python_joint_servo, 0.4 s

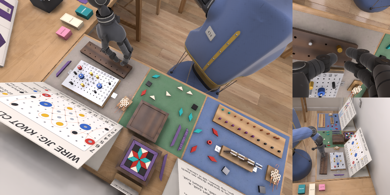R joints 139 39 -120 118 -59 38 41, 638 -121 63, -3 26 -97, -67 71 21, 15, tips 0 -19 176, 15 18 178, -15 17 178. Torso joints 324. Base. Camera 757 255 634, -22 -26 -94, -86 50 6
arm.servo_j([2.430, 0.689, -2.096, 2.065, -1.024, 0.668, 0.718])
arm.gripper.move(0.015)
arm.move_thumb(0.000, -0.019, 0.176)
arm.move_index(0.015, 0.018, 0.178)
arm.move_middle(-0.015, 0.017, 0.178)
torso.move(0.324)
base.move(0.000, 0.000, 0.000)

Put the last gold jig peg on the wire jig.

arm.servo_j([2.409, 0.692, -2.097, 2.074, -1.018, 0.645, 0.721])
arm.move_thumb(0.000, -0.020, 0.176)
